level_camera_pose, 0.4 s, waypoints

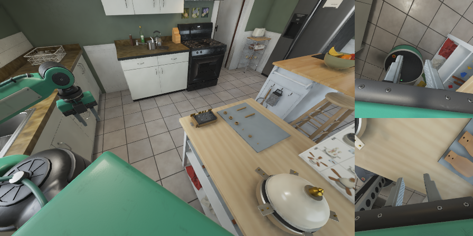R 582 375 -199, 1 100 0, 86 -1 -51, 38. L -383 381 362, 0 100 0, 77 0 64, 42. Base. Head 30 45. Camera 677, 0 71 70, 100 0 0
R646594200501600500586499449038 L404595341500600500577500564042 B500500500 E500500

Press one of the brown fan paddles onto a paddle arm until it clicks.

R646594199500600500585500448038 L404595339500600500577500563042 B443436543 E498500
